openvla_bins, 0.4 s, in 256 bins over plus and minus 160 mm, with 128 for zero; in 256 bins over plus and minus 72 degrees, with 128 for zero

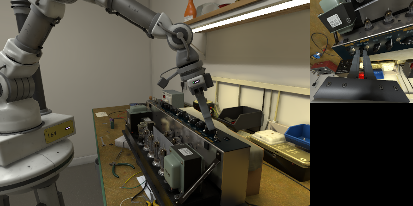R 150 58 513, 36 92 15, 9 -19 98, 9. Camera 404, -3 -97 -23

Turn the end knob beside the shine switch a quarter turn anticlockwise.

129 125 127 128 128 128 39
